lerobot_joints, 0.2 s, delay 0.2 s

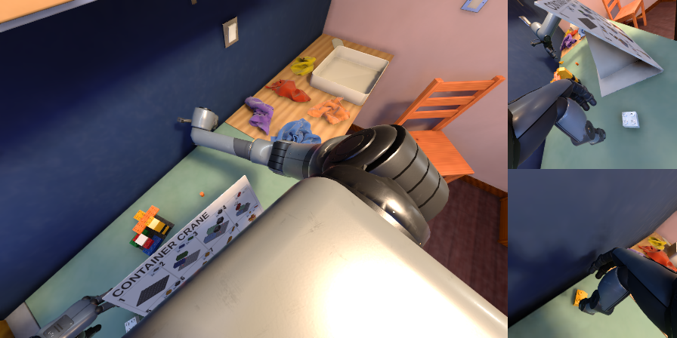R joints 31 21 -31 60 -2 -61 88, 697 -278 78, 15 12 -98, 65 -76 0, 54, tips 17 12 124, 27 83 125, 6 82 125, -13 40 66. L joints -35 68 -3 125 88 -48 -64, 304 323 94, 0 0 -100, -34 94 0, 50, tips 17 -14 124, 27 -80 125, 6 -80 125, -13 -40 66. Torso joints 778. Base. Camera 101 -45 737, 38 -34 -86, -66 -75 0
{"right_j1.pos": 30.8, "right_j2.pos": 21.4, "right_j3.pos": -31.2, "right_j4.pos": 59.8, "right_j5.pos": -2.1, "right_j6.pos": -61.1, "right_j7.pos": 88.5, "right_grip.pos": 57, "right_thumb_x.pos": 16.7, "right_thumb_y.pos": 11.7, "right_thumb_z.pos": 124.0, "right_index_x.pos": 26.8, "right_index_y.pos": 82.6, "right_index_z.pos": 124.6, "right_middle_x.pos": 5.6, "right_middle_y.pos": 82.5, "right_middle_z.pos": 124.8, "right_ring_x.pos": -13.1, "right_ring_y.pos": 40.3, "right_ring_z.pos": 66.2, "left_j1.pos": -35.5, "left_j2.pos": 67.6, "left_j3.pos": -2.8, "left_j4.pos": 125.2, "left_j5.pos": 88.3, "left_j6.pos": -48.5, "left_j7.pos": -63.9, "left_grip.pos": 52, "left_thumb_x.pos": 16.9, "left_thumb_y.pos": -13.6, "left_thumb_z.pos": 123.9, "left_index_x.pos": 26.5, "left_index_y.pos": -79.6, "left_index_z.pos": 124.6, "left_middle_x.pos": 5.6, "left_middle_y.pos": -80.0, "left_middle_z.pos": 124.7, "left_ring_x.pos": -13.1, "left_ring_y.pos": -39.9, "left_ring_z.pos": 66.2, "t1.pos": 778.5, "forward.pos": 0.0, "left.pos": 0.0, "turn_left.pos": 0.0}

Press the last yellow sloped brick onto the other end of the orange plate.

{"right_j1.pos": 32.1, "right_j2.pos": 20.4, "right_j3.pos": -34.3, "right_j4.pos": 53.5, "right_j5.pos": -2.3, "right_j6.pos": -56.6, "right_j7.pos": 92.1, "right_grip.pos": 57, "right_thumb_x.pos": 16.8, "right_thumb_y.pos": 11.4, "right_thumb_z.pos": 124.0, "right_index_x.pos": 26.6, "right_index_y.pos": 82.8, "right_index_z.pos": 124.6, "right_middle_x.pos": 5.6, "right_middle_y.pos": 82.6, "right_middle_z.pos": 124.9, "right_ring_x.pos": -13.3, "right_ring_y.pos": 40.6, "right_ring_z.pos": 65.9, "left_j1.pos": -35.5, "left_j2.pos": 67.7, "left_j3.pos": -2.7, "left_j4.pos": 125.2, "left_j5.pos": 88.3, "left_j6.pos": -48.5, "left_j7.pos": -64.0, "left_grip.pos": 52, "left_thumb_x.pos": 16.9, "left_thumb_y.pos": -13.9, "left_thumb_z.pos": 123.8, "left_index_x.pos": 26.6, "left_index_y.pos": -79.4, "left_index_z.pos": 124.5, "left_middle_x.pos": 5.6, "left_middle_y.pos": -79.6, "left_middle_z.pos": 124.6, "left_ring_x.pos": -13.3, "left_ring_y.pos": -40.1, "left_ring_z.pos": 65.9, "t1.pos": 778.3, "forward.pos": 0.0, "left.pos": 0.0, "turn_left.pos": 0.0}
